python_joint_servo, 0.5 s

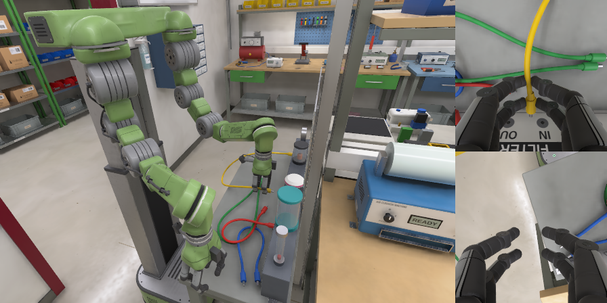R joints 31 -20 81 43 132 132 27, 432 -412 100, 0 0 -100, 29 96 0, 31, tips 18 -23 146, 18 23 146, -18 23 146, -18 -23 147. L joints -27 3 37 70 123 144 60, 478 0 67, -1 1 -100, 0 100 1, 0, tips 18 5 146, 18 -11 146, -18 -12 145, -18 13 145. Torso joints 814. Base. Camera 636 -713 681, -33 79 -52, 93 35 -5
right.servo_j([0.546, -0.352, 1.419, 0.750, 2.303, 2.296, 0.477])
right.gripper.move(0.031)
right.move_thumb(0.018, -0.023, 0.146)
right.move_index(0.018, 0.023, 0.146)
right.move_middle(-0.018, 0.023, 0.146)
right.move_ring(-0.018, -0.023, 0.147)
left.servo_j([-0.464, 0.056, 0.648, 1.220, 2.143, 2.509, 1.040])
left.gripper.move(0.000)
left.move_thumb(0.018, 0.005, 0.146)
left.move_index(0.018, -0.011, 0.146)
left.move_middle(-0.018, -0.012, 0.145)
left.move_ring(-0.018, 0.013, 0.145)
torso.move(0.814)
base.move(0.000, 0.000, 0.000)

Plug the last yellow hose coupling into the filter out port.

right.servo_j([0.546, -0.353, 1.421, 0.751, 2.302, 2.298, 0.476])
right.gripper.move(0.030)
right.move_index(0.018, 0.024, 0.146)
right.move_middle(-0.018, 0.024, 0.146)
right.move_ring(-0.018, -0.023, 0.146)
left.servo_j([-0.533, 0.227, 0.471, 1.146, 2.275, 2.336, 1.245])
left.move_thumb(0.018, -0.032, 0.116)
left.move_index(0.018, 0.042, 0.100)
left.move_middle(-0.018, 0.037, 0.105)
left.move_ring(-0.018, -0.037, 0.105)
